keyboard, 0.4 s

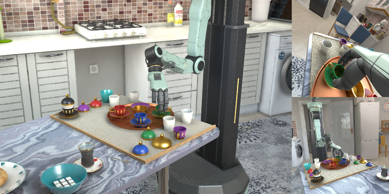R 71 609 1602, 0 100 -2, 12 -2 -99, 58, tips 19 17 149, 31 94 150, 9 95 150, -13 50 74. Base. Camera 671, 0 33 94, 100 0 0

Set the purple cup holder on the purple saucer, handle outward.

> d2 r25 s6 q1 x1 middle -1 0 0 ring 0 -1 2
